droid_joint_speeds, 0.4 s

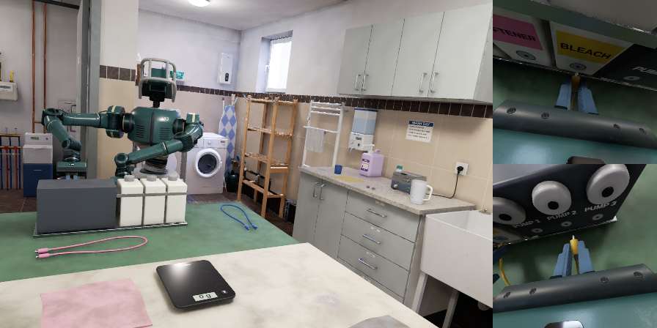R joints 94 54 -111 95 -112 36 34, 603 -251 973, 60 22 -77, 35 -94 1, 12. L joints 84 -5 -109 68 -130 78 106, 572 -43 917, 60 21 -77, 33 -94 0, 13. Torso joints 444. Base. Camera 2053 241 1405, -97 15 -18, 13 99 10

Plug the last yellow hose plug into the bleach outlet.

[0.00, 0.00, 0.00, 0.00, 0.00, 0.00, 0.00, 1.00, 0.00, 0.00, 0.01, -0.02, 0.01, 0.00, -0.01, 1.00, 0.000, 0.000, 0.000, 0.000]
